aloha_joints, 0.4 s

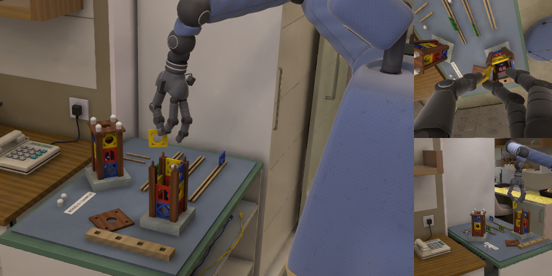R joints 116 33 -102 117 -76 12 6, 701 -66 293, 16 9 -98, -97 19 -14, 21, tips 0 -11 176, 15 57 178, -15 9 176. Torso joints 649. Base. Camera -287 1128 930, 53 -75 -39, -81 -58 4
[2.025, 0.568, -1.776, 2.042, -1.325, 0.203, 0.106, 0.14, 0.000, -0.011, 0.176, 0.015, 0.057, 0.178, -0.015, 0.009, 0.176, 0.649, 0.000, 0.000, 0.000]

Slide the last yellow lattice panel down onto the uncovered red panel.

[2.151, 0.421, -1.796, 2.147, -1.267, 0.234, 0.692, 0.04, 0.000, -0.008, 0.175, 0.015, 0.057, 0.178, -0.015, 0.004, 0.174, 0.650, 0.000, 0.000, 0.000]
